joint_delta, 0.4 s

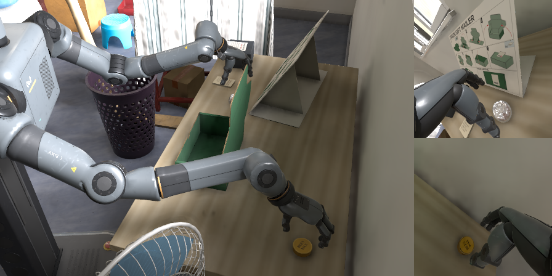R joints 54 27 -21 47 20 -60 33, 798 -338 89, 5 -2 -100, 95 -32 6, 69, tips 16 4 124, 27 90 125, 6 90 125, -16 90 121. L joints 34 26 -10 85 5 -84 41, 695 329 123, 4 2 -100, -89 -45 -5, 96, tips 17 11 122, 29 -101 125, 6 -103 124, -17 -101 121. Torso joints 647. Base. Camera 543 -964 926, 2 76 -64, 100 -4 -2

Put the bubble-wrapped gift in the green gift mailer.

R500500500500500500500501t500500500i500500500m500500500r500500500 L463481480458474576523490t500493501i500505500m500506500r500507500 B500500500
